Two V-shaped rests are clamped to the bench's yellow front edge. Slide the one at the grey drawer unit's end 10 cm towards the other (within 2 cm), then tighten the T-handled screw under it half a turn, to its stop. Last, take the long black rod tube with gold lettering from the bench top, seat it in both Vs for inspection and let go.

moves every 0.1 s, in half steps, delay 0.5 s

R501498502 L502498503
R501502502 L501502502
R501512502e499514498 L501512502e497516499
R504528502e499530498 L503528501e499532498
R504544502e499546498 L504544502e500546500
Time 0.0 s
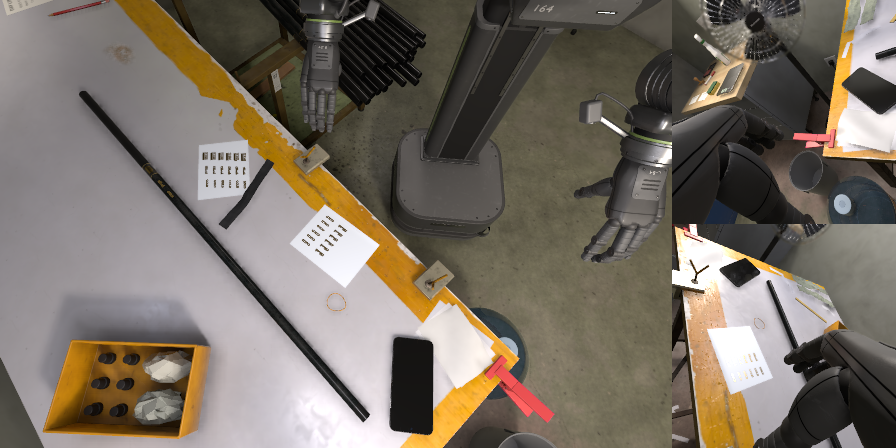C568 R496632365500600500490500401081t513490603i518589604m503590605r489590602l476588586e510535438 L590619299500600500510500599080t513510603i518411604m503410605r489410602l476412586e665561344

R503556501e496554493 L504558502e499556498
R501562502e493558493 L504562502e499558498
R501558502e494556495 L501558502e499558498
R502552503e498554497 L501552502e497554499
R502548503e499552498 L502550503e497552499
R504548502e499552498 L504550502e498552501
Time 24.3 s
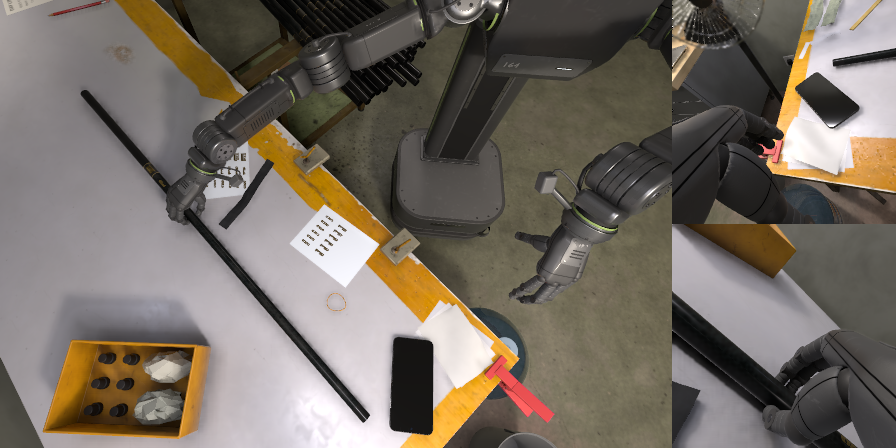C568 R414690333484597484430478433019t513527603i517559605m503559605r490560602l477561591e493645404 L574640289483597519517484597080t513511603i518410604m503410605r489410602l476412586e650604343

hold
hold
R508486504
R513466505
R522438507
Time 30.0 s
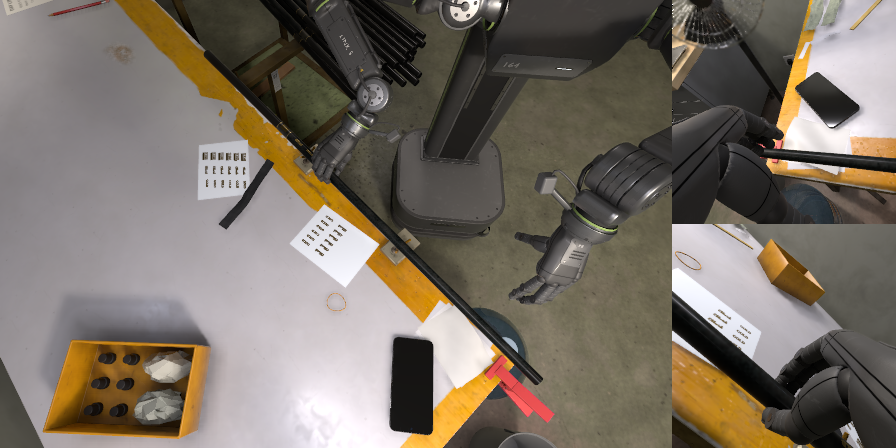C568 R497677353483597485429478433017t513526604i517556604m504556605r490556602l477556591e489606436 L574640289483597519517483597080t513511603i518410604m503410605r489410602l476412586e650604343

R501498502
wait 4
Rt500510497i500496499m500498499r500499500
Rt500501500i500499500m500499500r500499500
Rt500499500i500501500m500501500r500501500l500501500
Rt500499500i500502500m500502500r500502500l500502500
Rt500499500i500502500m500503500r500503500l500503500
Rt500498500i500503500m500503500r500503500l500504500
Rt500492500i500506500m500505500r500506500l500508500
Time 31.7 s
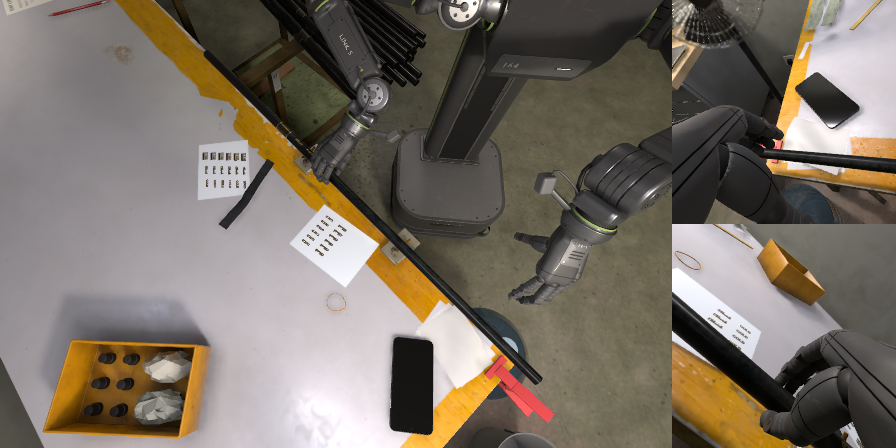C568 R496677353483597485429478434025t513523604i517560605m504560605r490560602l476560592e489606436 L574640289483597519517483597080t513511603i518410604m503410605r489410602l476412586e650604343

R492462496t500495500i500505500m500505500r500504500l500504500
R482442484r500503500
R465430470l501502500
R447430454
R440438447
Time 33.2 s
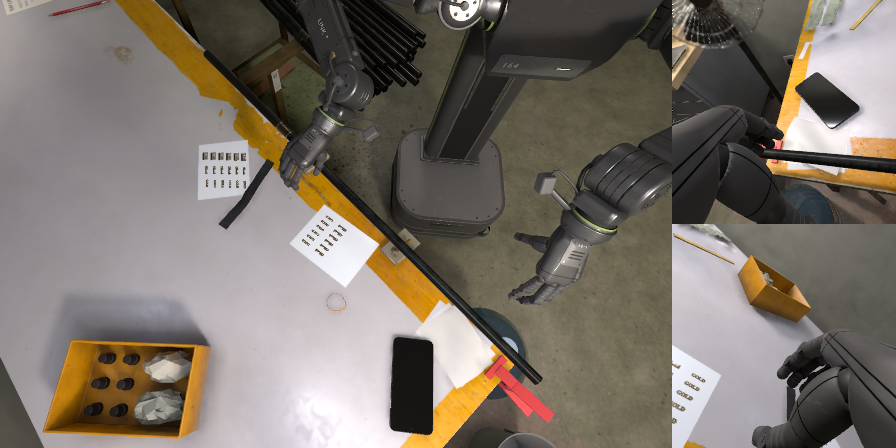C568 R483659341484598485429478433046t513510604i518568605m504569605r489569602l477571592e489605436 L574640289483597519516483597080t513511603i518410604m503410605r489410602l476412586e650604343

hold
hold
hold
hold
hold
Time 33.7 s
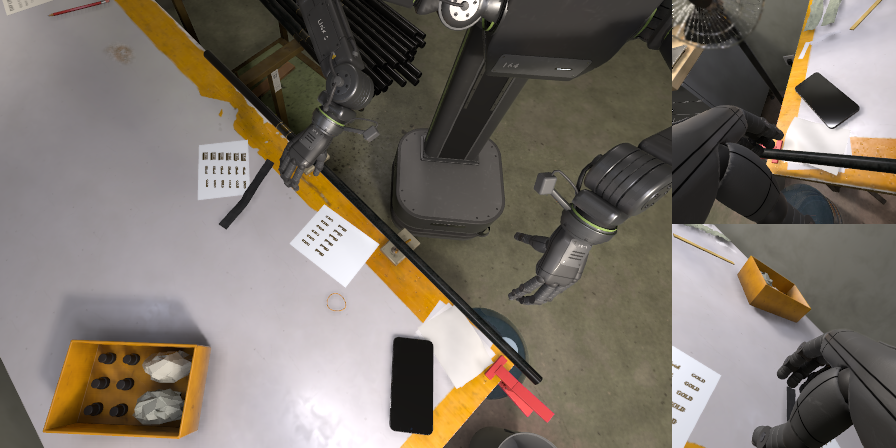C568 R483660341483597485429478433046t513510604i518568605m504569605r489569602l477571592e489605436 L574640289483597519517483597080t513511603i518410604m503410605r489410602l476412586e650604343

hold
hold
hold
hold
hold
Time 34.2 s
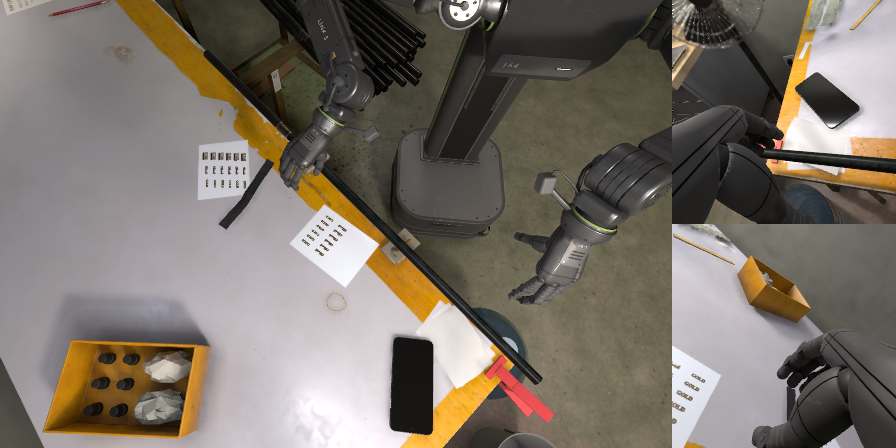C568 R483660341483597485429478433046t513510604i518568605m504569605r489569602l477571592e489605436 L574640289483597519517483597080t513511603i518410604m503410605r489410602l476412586e650604343

done
